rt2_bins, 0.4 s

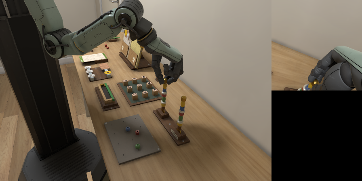R 572 271 173, 0 0 -100, 63 77 0, 3, tips 13 44 148, 33 62 150, 13 71 149, -14 50 75. Camera 979 -216 528, -64 55 -54, 65 76 0

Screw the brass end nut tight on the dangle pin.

0 128 128 128 128 128 128 255 131 129 127 126 131 128 125 125 128 128 128 128
